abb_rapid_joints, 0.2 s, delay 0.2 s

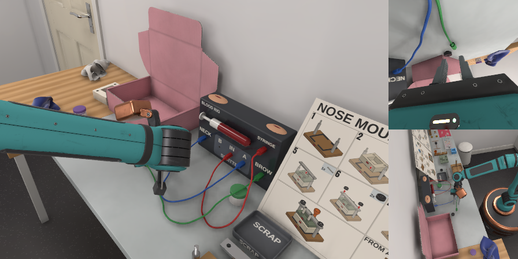R joints -5 1 116 55 69 -108, 623 222 61, 1 77 -64, -100 1 0, 28. Camera 470 -371 554, 36 75 -56, 91 -42 3
MoveAbsJ [-5.2,0.5,116.4,55.0,68.9,-108.1], vmax, fine, tool0;
g_MoveTo 27.9;

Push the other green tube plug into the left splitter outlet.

MoveAbsJ [-5.6,0.9,116.5,55.3,70.0,-110.0], vmax, fine, tool0;
